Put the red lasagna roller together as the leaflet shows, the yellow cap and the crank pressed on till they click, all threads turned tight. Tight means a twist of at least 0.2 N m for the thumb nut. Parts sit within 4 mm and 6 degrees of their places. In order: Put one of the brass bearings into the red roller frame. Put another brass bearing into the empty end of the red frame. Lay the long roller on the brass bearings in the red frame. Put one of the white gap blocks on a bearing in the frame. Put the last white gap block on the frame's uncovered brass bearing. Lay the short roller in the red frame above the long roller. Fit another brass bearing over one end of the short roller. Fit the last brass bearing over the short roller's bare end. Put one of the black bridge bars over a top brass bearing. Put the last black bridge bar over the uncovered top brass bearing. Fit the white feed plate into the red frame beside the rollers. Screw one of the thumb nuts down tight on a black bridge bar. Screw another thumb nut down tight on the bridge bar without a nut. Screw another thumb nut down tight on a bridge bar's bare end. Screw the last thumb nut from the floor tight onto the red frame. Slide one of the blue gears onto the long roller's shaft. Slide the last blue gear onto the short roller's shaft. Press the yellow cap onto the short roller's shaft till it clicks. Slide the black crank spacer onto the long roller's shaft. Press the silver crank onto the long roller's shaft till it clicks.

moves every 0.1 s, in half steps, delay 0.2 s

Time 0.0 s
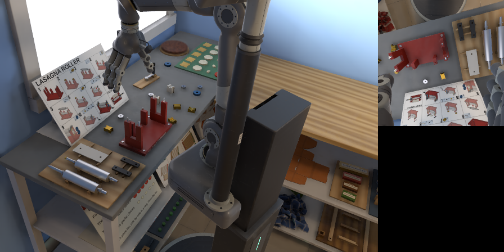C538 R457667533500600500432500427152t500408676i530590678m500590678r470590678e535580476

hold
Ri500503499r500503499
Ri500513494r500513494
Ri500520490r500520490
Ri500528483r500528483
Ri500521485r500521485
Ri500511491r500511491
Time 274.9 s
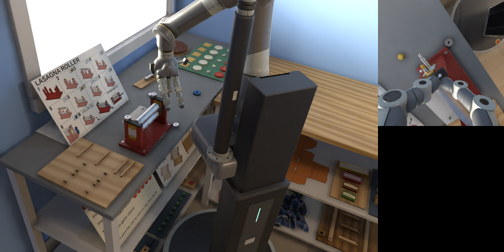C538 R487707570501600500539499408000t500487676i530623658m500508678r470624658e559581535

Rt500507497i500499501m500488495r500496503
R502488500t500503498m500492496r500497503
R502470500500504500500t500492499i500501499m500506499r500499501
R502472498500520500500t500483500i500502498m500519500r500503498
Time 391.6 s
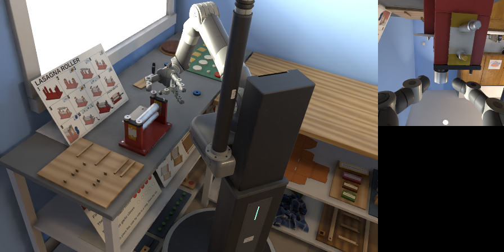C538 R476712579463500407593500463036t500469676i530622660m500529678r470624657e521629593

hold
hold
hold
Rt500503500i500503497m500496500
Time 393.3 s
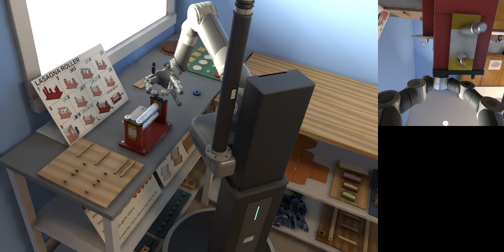C538 R476712578463500407593500463019t500477675i530615665m500519677r470618662e520629592

Ri500492505r500492505
Ri500492505r500492505
R500496500i500492504r500492505
R500490500r500492505
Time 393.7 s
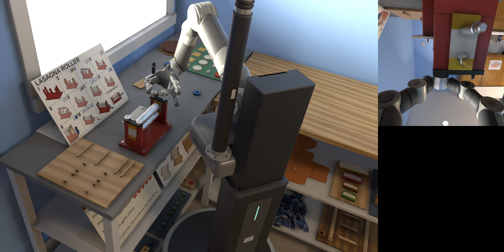C538 R476712578463500407593500463019t500477675i530605671m500519678r470608669e520629592

R500484500i500496502r500493504
R500482500i500495502m500480492r500496502
R500488500
hold
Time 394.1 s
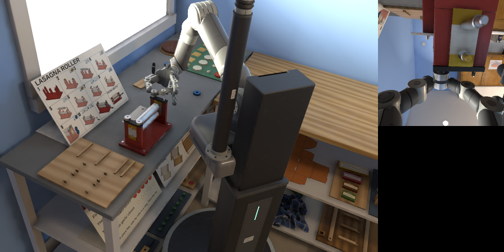C538 R476709578463500407593500463019t500477675i530597675m500519678r470599675e521627591

Rr500498500
hold
R502498500r500497501
R505492505
R508486512502500502500
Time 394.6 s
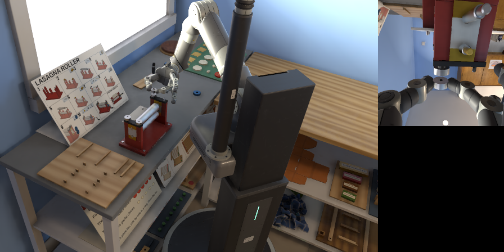C538 R476708578463500407593500463019t500477675i530594676m500519678r470596675e521626591

R508484518504500509500
R510486521505500515500
R513486523508500522500
R513486523511500527500
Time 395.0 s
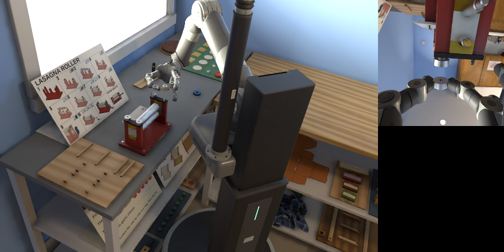C538 R478705582463500407593509463019t500477675i530594676m500519678r470595676e526625592

R516486522513500534500
R515488524516500540500
R515488524517500545500
R514490521520500549500
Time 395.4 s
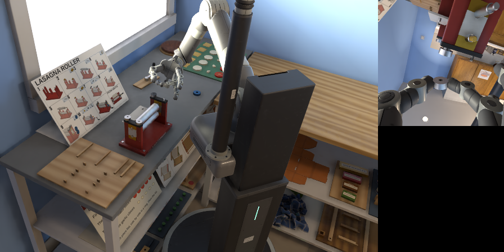C538 R481702587464500407586538466019t500477675i530594676m500519678r470595676e534625596

R514490519521502554500
R514490519522502558500
R515492517524504560500
R514494513525506563500
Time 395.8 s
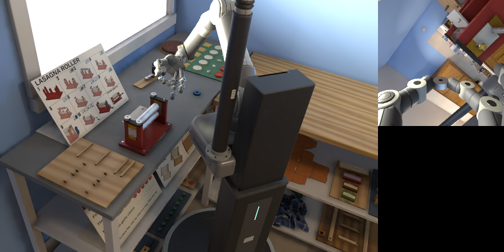C538 R484700591463500407565571474019t500477675i530594676m500519678r470595676e545626600

R512494509527508563500
R513496507531512564500
R512496503533514566500
R513496499533516564500
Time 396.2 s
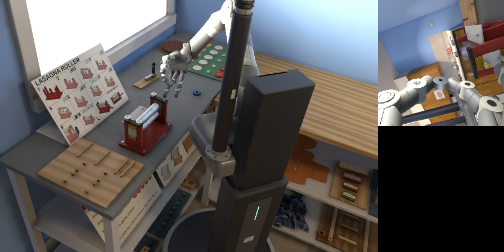C538 R487699594456500410514599494019t500477675i530594676m500519678r470595676e557626602

R511498496536518563500
R510500492538518561500
R509502488540518560500
R507502485541520556500
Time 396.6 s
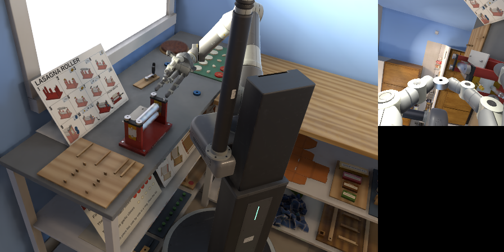C538 R489699593446500416472594518019t500477675i530594676m500519678r470595676e569625601

R506502483542522552500
R507504479542522550500
R505506475542520544500
R503508474541520539500
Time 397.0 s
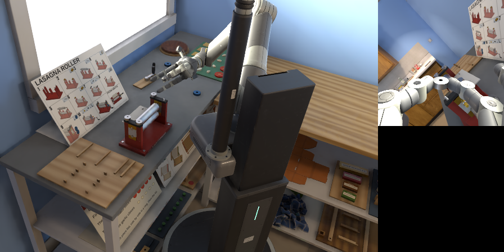C538 R489699589433500426443563552019t500477675i530594676m500519678r470595676e582623598

R504508472540520535500
R502508470536520530500
R501510467533520526500
R501512467530518521500
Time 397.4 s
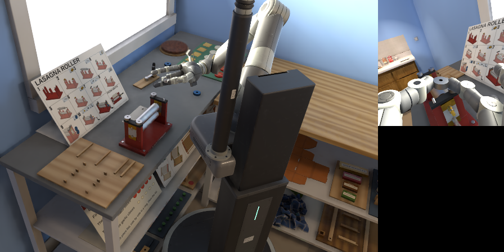C538 R490701582421500439441523577019t500477675i530594676m500519678r470595676e593622594

R500512469523514515500
R500512469518512512500
R498514471511512506500
R497514475505510503500
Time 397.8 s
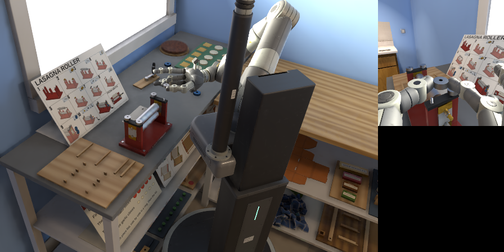C538 R489704576415500447447503585019t500477675i530594676m500519678r470595676e601623591

R496516479502506500500
R497516483500504500500
R498516489
R499516496
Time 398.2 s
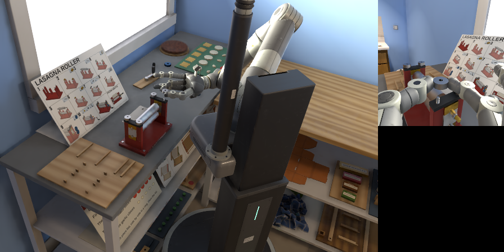C538 R489708571412499453453500588019t500477675i530594676m500519678r470595676e604626591

R500514502500500502500
R500510502
hold
R500502498
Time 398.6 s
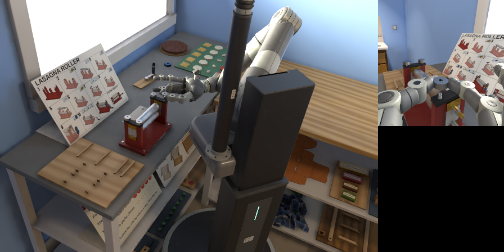C538 R489711571412498453453500588019t500477675i530594676m500519678r470595676e605630594

hold
hold
hold
hold
R500500500501498496500
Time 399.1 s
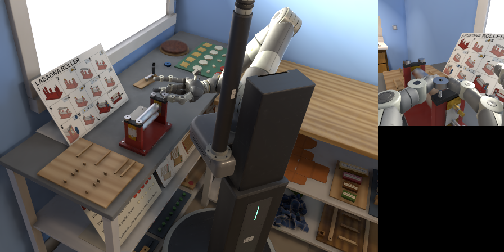C538 R489711571412499453453500588019t500477675i530594676m500519678r470595676e605630594

R500502500
R500504500503500497500
R500506500
R500506500500500500500
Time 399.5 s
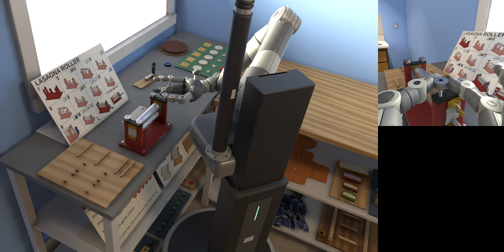C538 R489712571412502452452500588019t500477675i530594676m500519678r470595676e603629593

R500508500
R500508500
R500508500
R500506500
